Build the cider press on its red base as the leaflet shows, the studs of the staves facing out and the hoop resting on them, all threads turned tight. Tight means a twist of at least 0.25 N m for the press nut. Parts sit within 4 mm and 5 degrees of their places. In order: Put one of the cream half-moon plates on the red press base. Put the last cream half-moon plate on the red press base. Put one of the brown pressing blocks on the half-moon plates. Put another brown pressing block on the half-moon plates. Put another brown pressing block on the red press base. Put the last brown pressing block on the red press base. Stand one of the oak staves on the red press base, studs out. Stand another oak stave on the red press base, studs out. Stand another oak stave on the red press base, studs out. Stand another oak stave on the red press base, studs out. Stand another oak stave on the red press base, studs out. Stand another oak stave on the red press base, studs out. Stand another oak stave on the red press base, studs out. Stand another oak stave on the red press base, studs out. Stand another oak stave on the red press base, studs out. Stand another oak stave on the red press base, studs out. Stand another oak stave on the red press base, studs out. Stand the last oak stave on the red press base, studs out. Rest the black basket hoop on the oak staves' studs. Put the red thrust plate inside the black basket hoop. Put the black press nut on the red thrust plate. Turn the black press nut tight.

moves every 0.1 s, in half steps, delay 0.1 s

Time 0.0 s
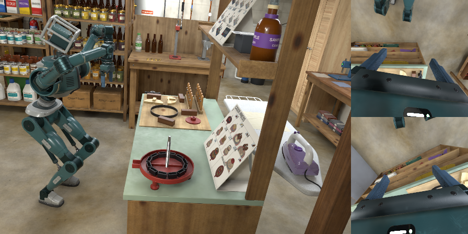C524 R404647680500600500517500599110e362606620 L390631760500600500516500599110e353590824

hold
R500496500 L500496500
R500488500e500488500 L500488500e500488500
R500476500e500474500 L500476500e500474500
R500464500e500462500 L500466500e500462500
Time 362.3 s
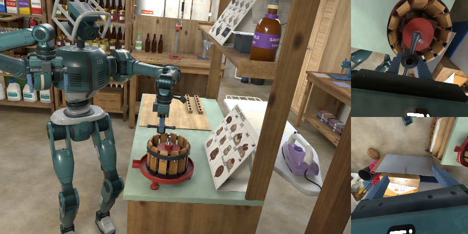C524 R387602510500600500594500535110e317571512 L497643530500600500503500400038e505601605

L543498482
L550498477
L543496482498500499500
L526496489
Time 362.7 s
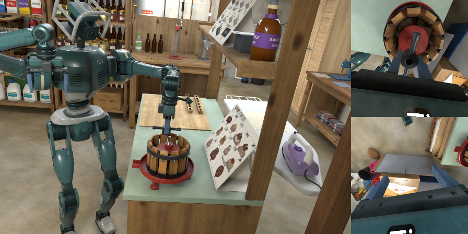C524 R388602510500600500594500535110e317571512 L504643527499600501503501400038e503600602

hold
hold
hold
hold
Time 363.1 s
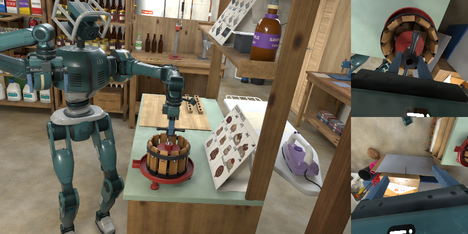C524 R387602510500600500594500535110e317571512 L508643526500600500503500400038e502600601

hold
L499496502
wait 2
L500498500
hold
L500500500
L498506499501498498500
L497516498
L497522498
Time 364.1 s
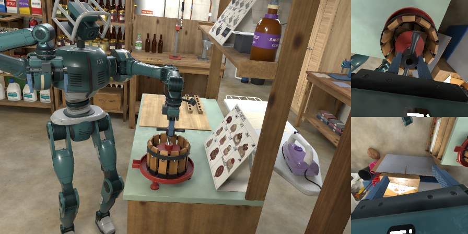C524 R387602510500600500594500535110e317571512 L508644526500600500504500400038e502600601

L498526499
L500526500
L500522500
L500516500
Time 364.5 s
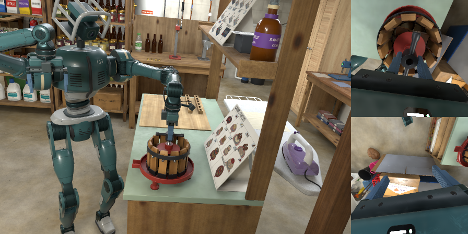C524 R388602510500600500594500535110e317571512 L507650526500600501504501400038e502603601

L500510500
L502504501500500497500
hold
hold
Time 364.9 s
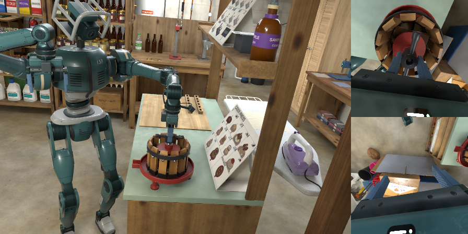C524 R387602510500600500594500535110e317571512 L507651526501600500504500400038e502604601

L500502503500506500500
L500502503500540500500
L500502503500576500500
L500500503500594500500
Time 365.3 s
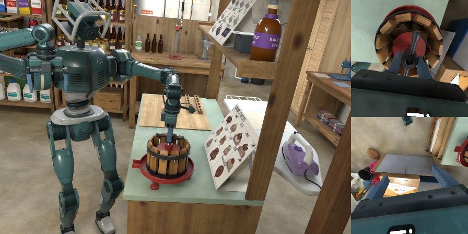C524 R387602510500600500594500535110e317571512 L507651526501600500485500401038e502604601

L500500503500596500500
L500500503500598500500
L500500503500598500500
L500498503500598500500
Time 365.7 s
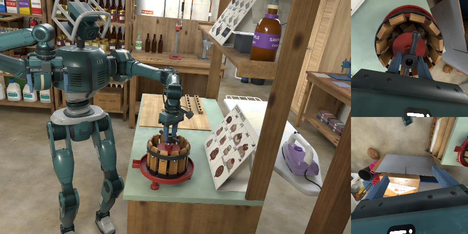C524 R387602510500600500594500535110e317571512 L507651525501600500424501435038e502604601

L500500503500598500500
L500500503500598500500
L500500503500598500500
L500500503498598499500
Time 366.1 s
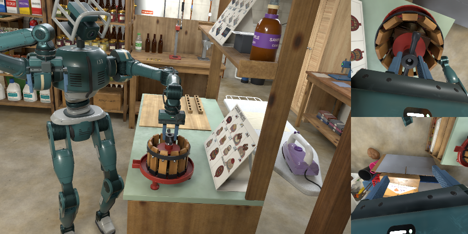C524 R387602510500600500594500535110e317571512 L507651525501600501400501500038e502604601

L500500503498598499500
L500500503501598498500
L502500504501598498500
L503500502501598498500
